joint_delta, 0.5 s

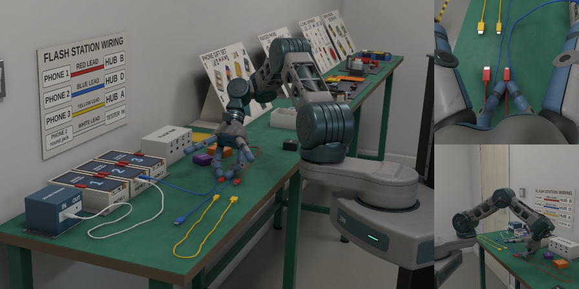R joints 51 48 52 83 -67 68 46, 273 -437 21, 44 47 -77, 16 -88 -45, 121, tips 0 -126 136, 128 0 134, 0 13 156, -14 0 155. Torso joints 568. Base. Camera 1118 1113 645, -45 -84 -29, -89 46 3

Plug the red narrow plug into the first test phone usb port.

R498500505498505499497482t500501500i500500500m501487492r512499493 B500500500
